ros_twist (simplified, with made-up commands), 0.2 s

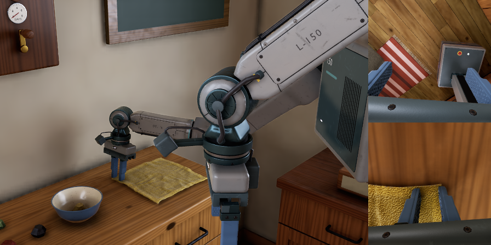R 704 -450 17, 9 10 -99, 77 -64 0, 26. L 450 379 351, 0 0 -100, 0 -100 0, 110. Camera 533 936 730, -4 -94 -35, -100 4 1

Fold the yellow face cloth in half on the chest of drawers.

right_twist: {linear: {x: 0.000, y: 0.000, z: 0.000}, angular: {x: 0.00, y: 0.00, z: 0.00}}
right_gripper: {position: 0.022}
left_twist: {linear: {x: 0.000, y: 0.000, z: 0.000}, angular: {x: 0.00, y: 0.00, z: 0.00}}
left_gripper: {position: 0.110}
